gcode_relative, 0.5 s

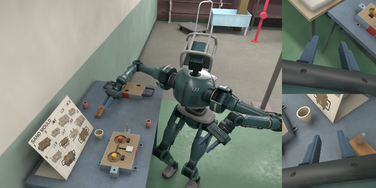R 465 -427 134, 83 6 -56, 7 -100 0, 34. L 464 314 236, 76 -32 -57, -39 -92 0, 42. Base. Camera 1255 572 1067, -63 -54 -56, -65 76 1

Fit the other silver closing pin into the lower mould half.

T1 G91 G1 X-10.8 Y-64.0 Z-4.8 A0.1 B-1.0 C-6.0 S33.9
